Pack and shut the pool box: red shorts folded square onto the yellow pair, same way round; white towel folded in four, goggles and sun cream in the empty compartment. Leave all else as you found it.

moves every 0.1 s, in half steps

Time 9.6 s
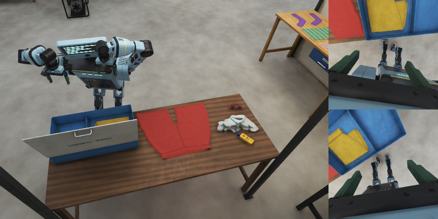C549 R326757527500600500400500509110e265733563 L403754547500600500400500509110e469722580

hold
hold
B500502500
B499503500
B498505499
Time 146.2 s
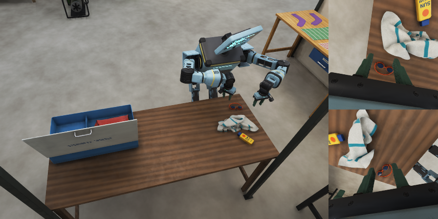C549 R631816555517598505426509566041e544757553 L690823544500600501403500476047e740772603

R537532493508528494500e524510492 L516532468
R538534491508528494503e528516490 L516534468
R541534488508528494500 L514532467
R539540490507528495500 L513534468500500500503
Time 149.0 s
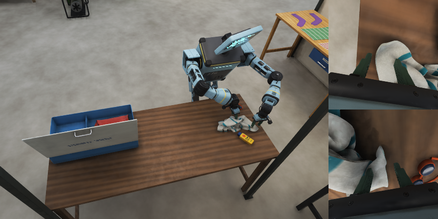C549 R659867551528596500477507597051e572782547 L697867527493600499403493476054e733796596

R500524500 L501518499
L500506500
hold
hold
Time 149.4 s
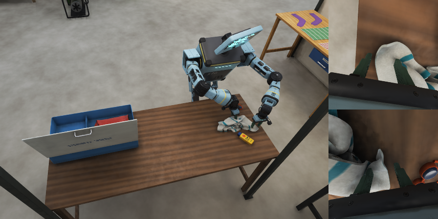C549 R659869551528596500477507597051e574783547 L697869527493600499403493476054e732797596

R499504499 L500506500
R499510499 L500512500
R500514500 L500514500
R501514501 L500512500
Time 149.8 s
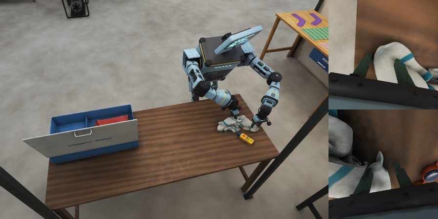C549 R659871551529596500477507597051e574784547 L697871527493600499403493476054e732798596

L500506500
R499506501
hold
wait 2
R500506497501500501494 L499504499500500500494
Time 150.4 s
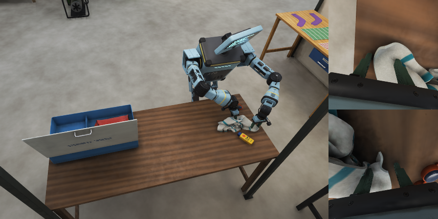C549 R659871551529596499477508597051e574784547 L697871527493600498403493476054e732798596

R501506496501500501488 L496504499500500500488
R501506496 L494504497
R501506496501500501495 L494504497500500500493
R501506493 L491504498
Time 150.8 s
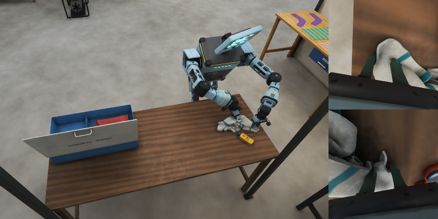C549 R659871550529596499477508597034e574784547 L696871527493600498403492476035e731798595

R500506494501500501494 L494504497501500499495
R501506493 L491504498
R500506494501500501494 L493504499500500500494
R501506493 L491504498
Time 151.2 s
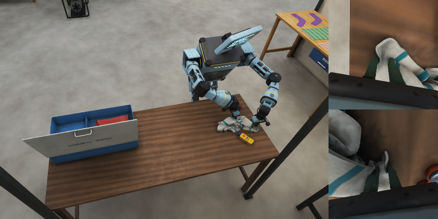C549 R659871549528596499477507597022e574784547 L694871526493600498403493476024e731798595

R501508493500500500495 L494504497500500500493
R501506493 L491504498
R501506493501500501494 L493506499501500499494
R501508490 L491504498
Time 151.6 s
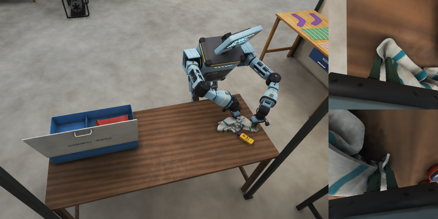C549 R660871547528596499477507597013e574785547 L693871526493600498403493476013e730798594

R501508493500500500495 L493504496500500500496
R502506491 L493506496
R501508493500500500495 L491506498
R501508493501500501495
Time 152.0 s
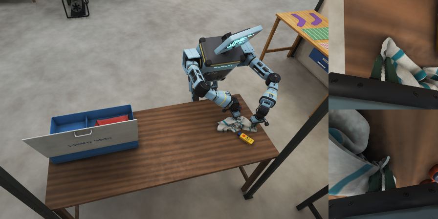C549 R660871546529596499477508597008e574785547 L692871526493600498403493475009e729799594

L494506497
R501508496500500500500
hold
hold
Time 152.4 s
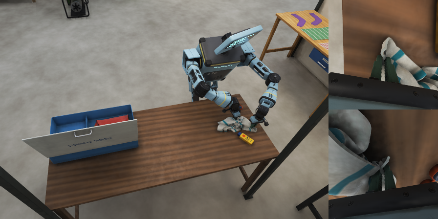C549 R660871546529596500477507597008e574785547 L691871526493600498403493475009e729799593

hold
hold
R497490497 L497482500500496500500
R494474497 L497458503500490503500
R493462499 L497444503500488503500
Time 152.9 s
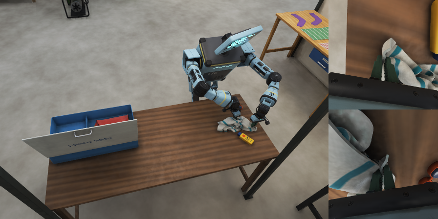C549 R659867546529596500477507597006e573784547 L691866526492600498405492471008e730797594

R492458500 L499446504500488503495
R490460499 L499452504502486504500
R490462499 L499458504502486504500
R489464498 L497462503502486504500e509476505
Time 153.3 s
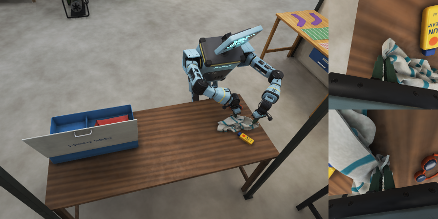C549 R657859545529596500477507597006e570779547 L691855527490599498408490462005e733792595

R487464496 L496466504502484504500
R486466498 L495472506502482504500
R483466495 L496474504503482503500
R480468495e479474502 L496474504503482503500
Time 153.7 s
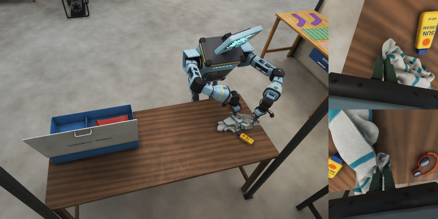C549 R654851545529596500477507597006e565774547 L690849528488599498414488450005e734788596

R479470494 L493474505502482504500
R476470494 L493476505502482504500
R474470493 L493478505503482503500
R473472491 L492480503501482501500
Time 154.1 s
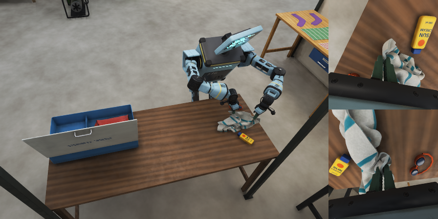C549 R648845543529596500477507597006e559770548 L688844529486599498422487439005e735786597

R473472491 L490480505500482503500
R471472493 L490480505502482504500
R471472493 L490480505502482504500
R471470493 L490482505502482504500
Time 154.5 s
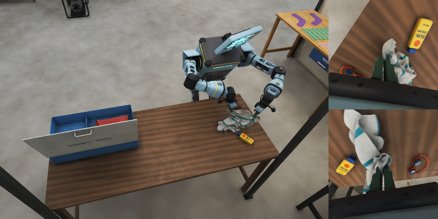C549 R642838542529596500477507597006e552767549 L686840530483599496431486429005e736784598

R471472493 L490482505503484503500
R473472491 L490480505503484503500
R474470493 L490478505502482504500
R474468493 L490478505502482504500
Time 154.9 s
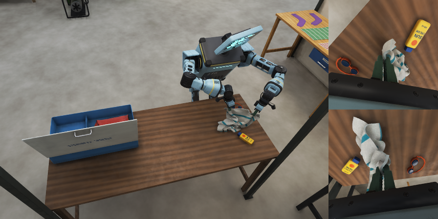C549 R636832540529596500477507597006e546764550 L684835531481598496440485421005e736782598

R477470492500502500500 L490478505502482504500
R477468492499504499500 L489478506503482503500
R477468492e475478512 L489478506503482503500
R477468492499502499500e478480512 L489476506502482504500
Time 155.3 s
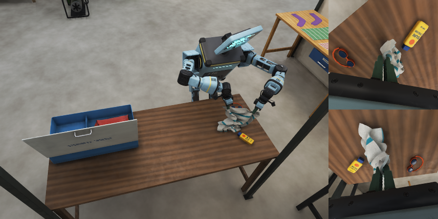C549 R631825538529596498478508597006e540761552 L682830533479598495451486414005e737780599

R477468492499502499500 L490474507499482504500
R479468494499504499500 L489474506500482503500
R477468492 L487474505502482504500e502482504
R477468492499504499500 L486476506502482504500
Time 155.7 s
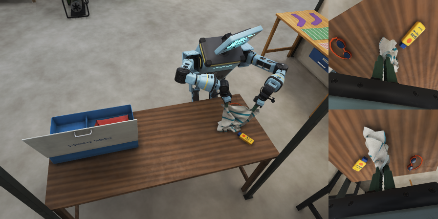C549 R626818537530595497481509598006e535759555 L679825534477597493464485408005e737777600

R477468492 L488476508502482504500
R479468494497502500500 L488474508502484504500
R480466492497502500500 L488472508500484506500
R479466494499504499500 L488474508502482504500
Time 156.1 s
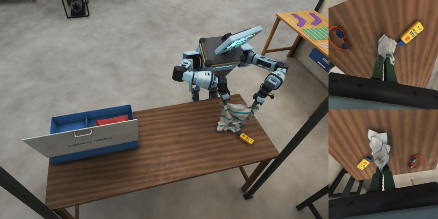C549 R621810535531595494483511598006e530757557 L676819536475596491475484404005e738774601

R479468494499504499500 L488476508502482504500
R479468494499504499500 L485474508500482503500
R480466492 L485472508500482503500
R481464494499502499500 L485472508502482504500
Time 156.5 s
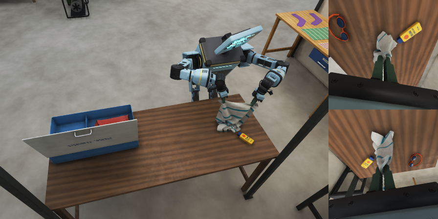C549 R617803534532594493485512598006e526755560 L673813538474596488489485402005e738772601

R481466494497502497500 L485472508502482504500
R481466494496502499500e484486515 L485470508500482506500
R480466495e486484515 L483470509500482506500
R480464495496500499500 L485470508502482504500
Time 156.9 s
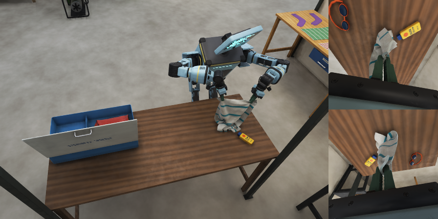C549 R613796533533594490486515598006e522753563 L670807540472595485502485401005e738769602

R480464495496498499500 L483470506500482503500
R480464495494498500500 L483468506500482503500
R481464497494498500500 L485466508502484504500e493476502
R483464498494498500500 L485464508500486503500e490470502
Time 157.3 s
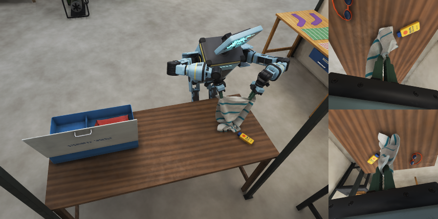C549 R609788532534593487484519597006e519751565 L666800541471594482514486402005e737764603

R482464499496500499500e486510503 L483464506499488501500
R480462498496500499500 L482464505496490499500
R479464497496498499500 L480462504493494499500
R482462499493498499500 L479458505493496499500
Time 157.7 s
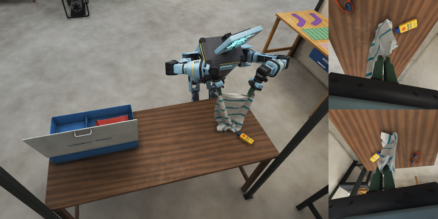C549 R605780532535592484484523596006e516752567 L662792542473593477520482404005e735759603

R483464501 L479456505493494499500
R484462499494498500500e494506500 L478454504494494497500
R484464499494498500500 L478454504494496497500
R484464499496498499490 L476452502493496499500
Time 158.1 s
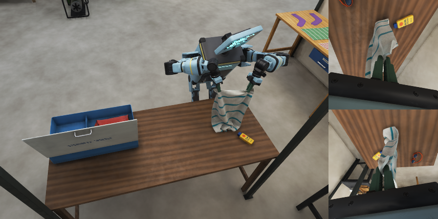C549 R601772532536591481483527595006e515752567 L657782543475593473523478405005e731753603

R486462501496498499500e496498504 L476452505493494499500
R487460502494498497500e499504499 L479450505493494499500
R489462500493500499500 L479450502493496499500
R490462499493500499500 L479450502493496499500
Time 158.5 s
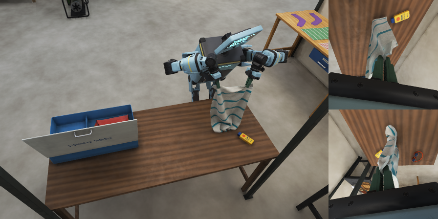C549 R598764532537590477482531593005e514752568 L652771544477592467525473407005e727747603

R492462500493500499500 L483452504493494499500
R490462502493502499500 L486450503492496500500
R490462502491502498500 L486450503490496499500
R492460500491502498500 L486450503491496498500
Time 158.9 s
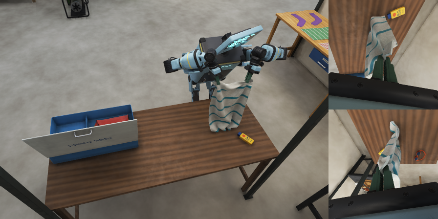C549 R596755532538588472483536592005e514749569 L649761545478590461528468410005e722741604

R492458500491502498500 L487450502491498498500
R492460500491500498500 L490450502489498498500
R492460500491500498500e506498497 L490450502489498498500
R493460502491502498500 L490450502489498498500e480486501
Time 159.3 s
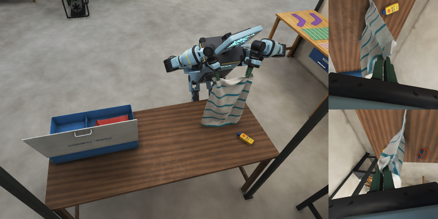C549 R595746533539586467484542589005e515747570 L647750546480587455528461412005e718736605

R493462502491502498500 L492450500489498498500
R493460502491502498500 L493450502490498499500
R494456503491502498500 L494446503489498498500
R496458502493502499500 L494448503490498496500
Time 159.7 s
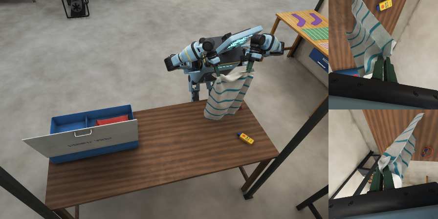C549 R593738533540583462486547587005e516745571 L645739546482584448529454416005e714732607

R496462502493502499500 L494452500491498498500
R499476501 L496470499493498499500
R499492501
R500500500499500499500
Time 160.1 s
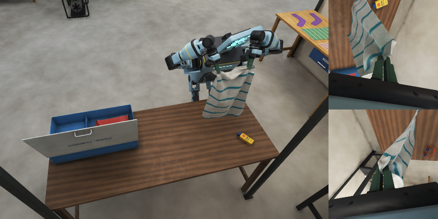C549 R593734533540582459487549586005e518743572 L644733546484582445529451418005e711729608

hold
hold
hold
hold
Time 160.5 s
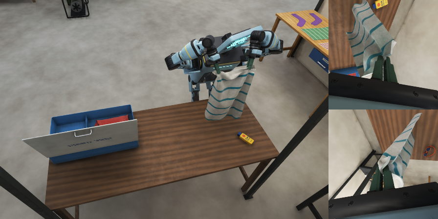C549 R593734533541582459487549586005e517743572 L644733546483582445529451418005e711729608

hold
hold
hold
hold
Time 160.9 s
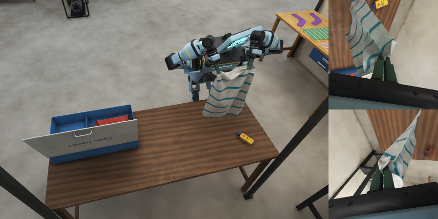C549 R593734533541582459487549586005e517743572 L644733546483582445529451418005e711729608

hold
hold
hold
hold
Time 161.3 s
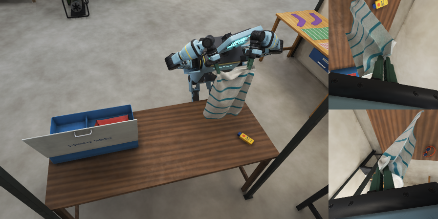C549 R593734533541582459487549586005e517743572 L644733546483582445529451418005e711729608

hold
hold
hold
hold
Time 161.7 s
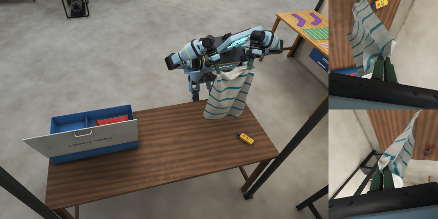C549 R593734533541582459487549586005e517743572 L644733546483582445529451418005e711729608

hold
hold
hold
hold
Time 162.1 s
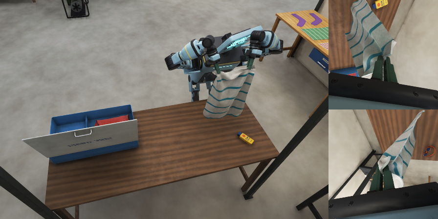C549 R593734533541582459487549586005e517743572 L644733546483582445529451418005e711729608

hold
hold
hold
hold
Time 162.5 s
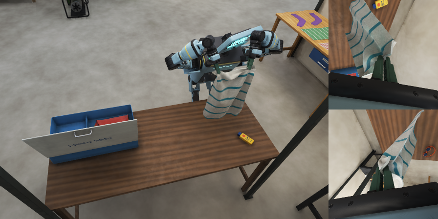C549 R593734533541582459487549586005e517743572 L644733546483582445529451418005e711729608

hold
hold
hold
hold
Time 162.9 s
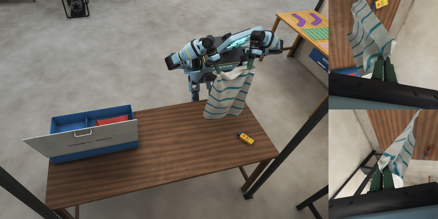C549 R593734533541582459487549586005e517743572 L644733546483582445529451418005e711729608

hold
hold
hold
hold
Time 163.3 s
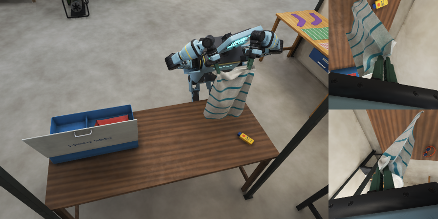C549 R593734533541582459487549586005e517743572 L644733546483582445529451418005e711729608

hold
hold
hold
hold
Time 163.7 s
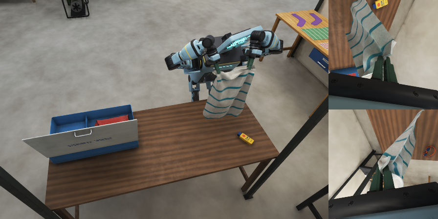C549 R593734533541582459487549586005e517743572 L644733546483582445529451418005e711729608

hold
hold
hold
hold
